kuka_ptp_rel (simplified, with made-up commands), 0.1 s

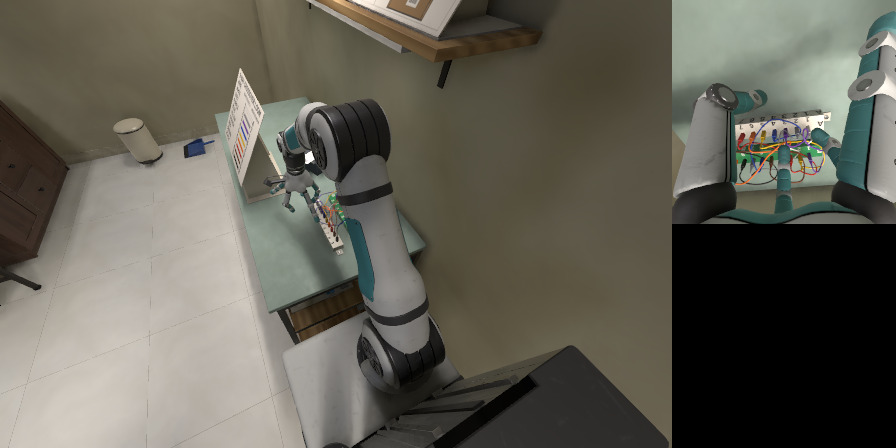R joints 0 34 92 0 54 63, 642 3 120, 0 0 -100, 45 -89 0, 74, tips 0 -45 147, 111 -36 131, 27 37 146, -26 36 147, -112 -37 130. Torso joints 640. Base. Head -25 51. Camera 13 155 780, 57 -27 -78, -42 -91 0

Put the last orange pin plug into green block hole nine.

PTP_REL {A1 -0.15, A2 -2.14, A3 3.38, A4 0.00, A5 -1.23, A6 0.15}
GRIP(73.5)
